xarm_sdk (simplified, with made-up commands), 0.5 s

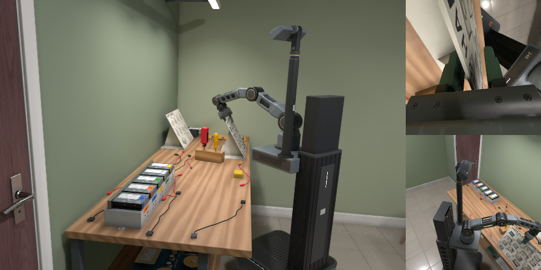R 598 18 230, -34 -37 -86, -60 -62 50, 32. Base. Camera -1139 1534 598, 79 -58 -20, -58 -81 3
arm.set_servo_cartesian([597.6, 18.1, 230.0, 149.9, -0.3, -43.9])
arm.set_gripper_position(286)
base.move(0.0, 0.0, 0.0)

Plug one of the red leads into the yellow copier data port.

arm.set_servo_cartesian([602.3, 22.9, 251.6, 156.0, -0.2, -43.8])
base.move(-0.2, 0.0, 0.0)
